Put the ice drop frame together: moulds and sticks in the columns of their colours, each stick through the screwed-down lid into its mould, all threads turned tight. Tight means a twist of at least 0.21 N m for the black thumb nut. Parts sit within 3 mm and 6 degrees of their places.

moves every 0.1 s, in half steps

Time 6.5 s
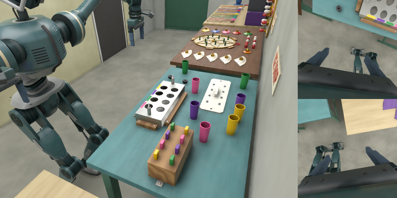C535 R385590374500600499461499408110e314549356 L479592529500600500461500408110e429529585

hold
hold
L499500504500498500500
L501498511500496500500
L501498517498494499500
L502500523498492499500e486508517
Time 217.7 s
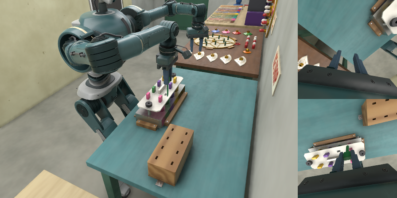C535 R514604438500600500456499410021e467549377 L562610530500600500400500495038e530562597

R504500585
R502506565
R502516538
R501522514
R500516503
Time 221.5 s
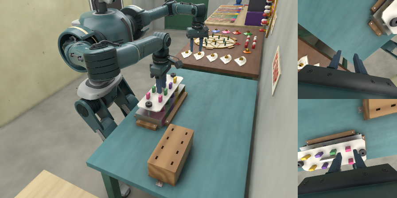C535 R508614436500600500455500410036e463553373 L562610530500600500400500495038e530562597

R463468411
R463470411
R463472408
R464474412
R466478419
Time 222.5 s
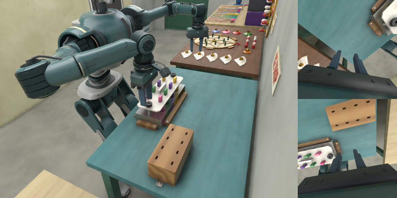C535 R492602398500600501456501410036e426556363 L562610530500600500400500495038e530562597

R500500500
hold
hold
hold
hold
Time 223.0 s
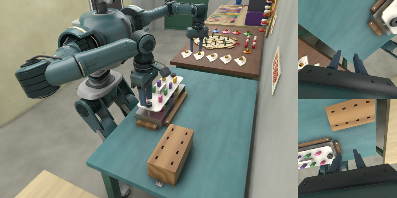C535 R492602398500600501455500410036e426556363 L562610530500600500400500495038e530562597

hold
hold
hold
hold
hold
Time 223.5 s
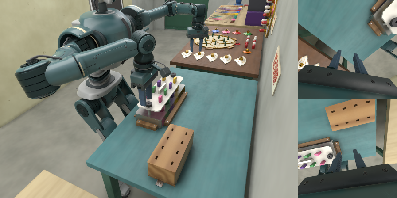C535 R492602398500600501455500410036e426556363 L562610530500600500400500495038e530562597

done
